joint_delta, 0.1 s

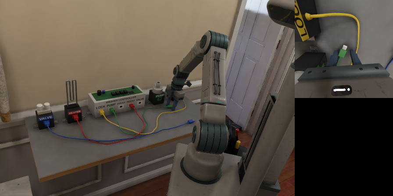R joints 83 42 15 100 -5 40 64, 244 -493 15, 10 5 -99, -74 67 -5, 40. Torso joints 520. Base. Camera 186 769 779, 14 -85 -50, -97 -21 10

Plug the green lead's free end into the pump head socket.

R505501507499493501507499 B500500500
